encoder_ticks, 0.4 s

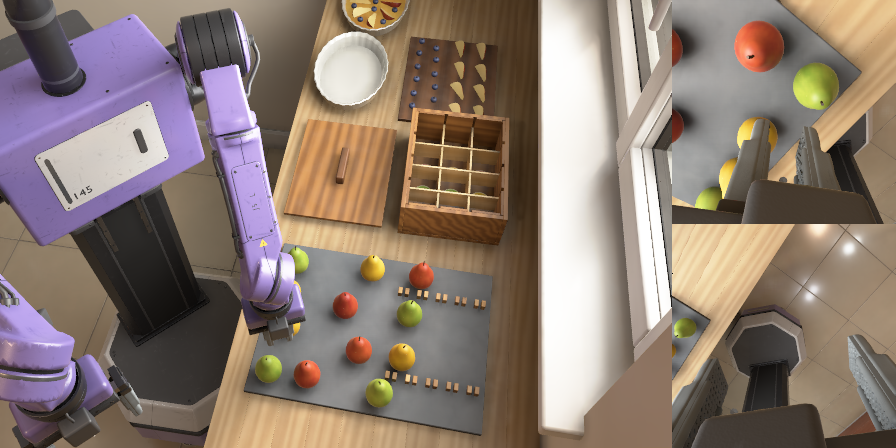R joints 154 4 11 75 21 -97 39, 553 -208 399, 0 0 -100, 0 -100 0, 94. L joints 142 -14 16 104 11 -43 11, 470 93 131, -1 1 -100, -36 -93 -1, 23. Torso joints 811. Base. Camera 929 -111 1205, -45 33 -83, 60 80 -1
3802,2094,2178,2899,2282,950,2496,94,3669,1894,2234,3232,2177,1562,2172,23,811,0,0,2048

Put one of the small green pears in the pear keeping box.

3803,2095,2178,2902,2281,952,2495,94,3568,1888,2277,3164,2065,1593,2237,23,812,0,0,2048
